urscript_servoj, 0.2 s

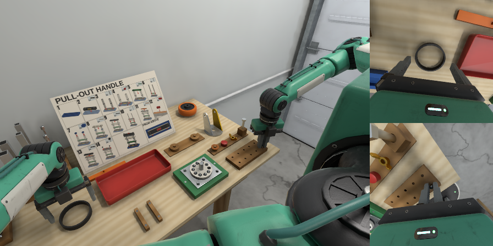R joints 79 57 -108 129 67 -73 109, 398 -239 33, 0 -1 -100, -54 -84 1, 11. L joints 80 62 -98 89 86 -72 25, 595 445 47, 0 -1 -100, -4 -100 1, 106. Torso joints 609. Base. Camera 103 403 598, 64 -51 -58, -64 -77 -2
servoj([1.3741, 0.9984, -1.8903, 2.2596, 1.1629, -1.2819, 1.9108]) # right
rq_move(230) # right
servoj([1.3891, 1.0854, -1.7114, 1.5552, 1.4930, -1.2598, 0.4449]) # left
rq_move(10) # left
set_torso([0.609])
set_base([0.000, 0.000, 0.0000])

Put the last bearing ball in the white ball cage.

servoj([1.3963, 0.9753, -1.8646, 2.2726, 1.2006, -1.3147, 1.9321]) # right
rq_move(255) # right
servoj([1.3888, 1.0849, -1.7114, 1.5539, 1.4935, -1.2596, 0.4439]) # left
